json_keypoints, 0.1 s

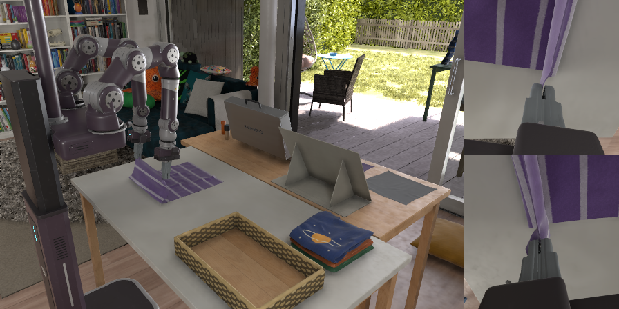R 301 -137 917, -15 -3 -99, 99 0 -15, 1. L 309 144 917, -17 3 -99, -99 0 17, 2. Base. Camera -389 -1432 1602, 58 72 -38, 78 -63 0
{"right": {"points": [318.7, -132.6, 1036.0, 290.1, -136.5, 919.1, 310.9, -136.5, 915.9]}, "left": {"points": [328.4, 140.1, 1034.9, 297.8, 143.6, 918.5, 319.3, 143.5, 914.8]}, "base": [0.0, 0.0, 0.000]}

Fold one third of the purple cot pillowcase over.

{"right": {"points": [343.5, -131.0, 1020.6, 310.7, -135.4, 904.8, 331.4, -135.5, 900.8]}, "left": {"points": [352.7, 139.7, 1020.1, 318.8, 143.7, 904.6, 338.4, 143.6, 900.6]}, "base": [0.1, 0.0, 0.000]}
